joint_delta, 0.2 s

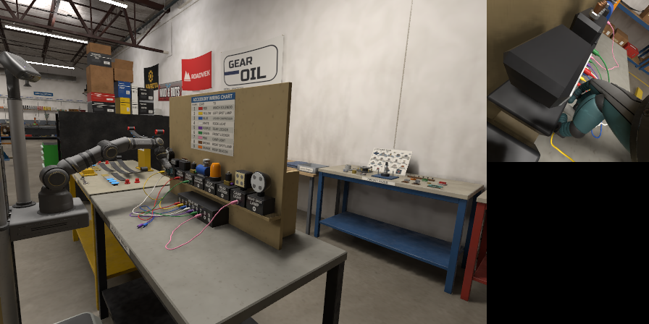R joints -6 57 18 37 -41 86 118, 648 56 1040, 25 21 -94, -5 -97 -23, 14, tips 14 21 90, 14 58 91, 6 36 62. Torso joints 582. Base. Camera -15 -1456 1383, 63 76 -15, 77 -64 4

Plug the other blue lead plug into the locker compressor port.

R507473502530504498503501t500500500i500500500m500500500 B500500500
